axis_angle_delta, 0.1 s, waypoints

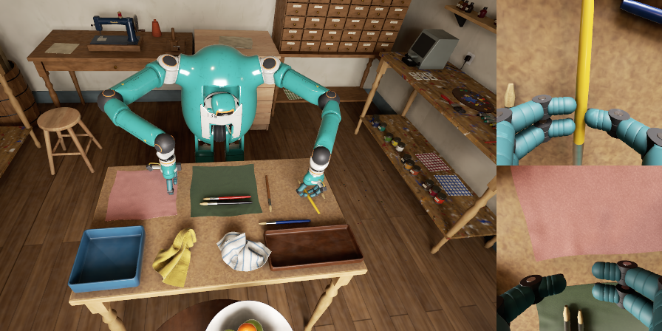R 485 -224 86, 0 0 -100, -100 0 0, 24, tips 0 -21 130, 12 20 131, -12 20 131. L 526 355 36, 1 -1 -100, 21 -98 1, 8, tips 0 14 129, 12 -11 130, -12 -11 130. Base. Camera 1316 -81 1000, -71 14 -69, 13 99 7

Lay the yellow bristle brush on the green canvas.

right position: 0.0 0.1 -0.1; gripper: 2.4; thumb: 0.0 0.0 0.0; index: 0.0 0.0 0.0; middle: 0.0 0.0 0.0
left position: -0.2 -1.3 0.2; rotation: 0.00 -0.01 1.00 4.8; gripper: 0.0; thumb: 0.0 -0.1 -0.1; index: 0.0 0.1 0.0; middle: 0.0 0.2 -0.1
base: -0.1 0.0 0.0
